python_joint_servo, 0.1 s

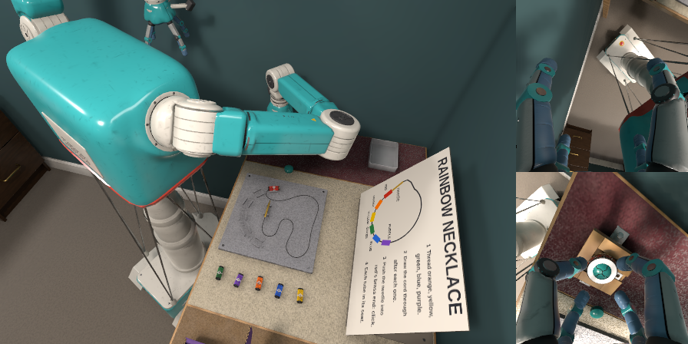R joints 57 50 -67 109 70 -85 146, 413 -203 68, 1 0 -100, 22 -98 0, 51, tips 0 -32 122, 32 0 122, 0 32 122, -32 0 122. L joints 169 38 -138 129 -14 45 -43, 268 112 343, 0 0 -100, 0 -100 0, 126, tips 0 73 123, 73 0 123, 0 -73 123, -73 0 123. Torso joints 481. Base. Camera -221 -668 841, 45 41 -79, 64 -77 -3
right.servo_j([1.002, 0.864, -1.166, 1.894, 1.224, -1.491, 2.545])
right.gripper.move(0.051)
right.move_thumb(0.000, -0.032, 0.122)
right.move_index(0.032, 0.000, 0.122)
right.move_middle(0.000, 0.032, 0.122)
right.move_ring(-0.032, 0.000, 0.122)
left.servo_j([2.952, 0.659, -2.416, 2.251, -0.236, 0.790, -0.749])
left.gripper.move(0.126)
left.move_thumb(0.000, 0.073, 0.123)
left.move_index(0.073, 0.000, 0.123)
left.move_middle(0.000, -0.073, 0.123)
left.move_ring(-0.073, 0.000, 0.123)
torso.move(0.481)
base.move(0.000, 0.000, 0.000)

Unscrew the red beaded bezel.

right.servo_j([0.975, 0.846, -1.184, 1.864, 1.189, -1.462, 2.532])
right.gripper.move(0.040)
right.move_thumb(0.000, -0.030, 0.122)
right.move_index(0.028, 0.000, 0.121)
right.move_middle(0.000, 0.028, 0.121)
right.move_ring(-0.028, 0.000, 0.121)
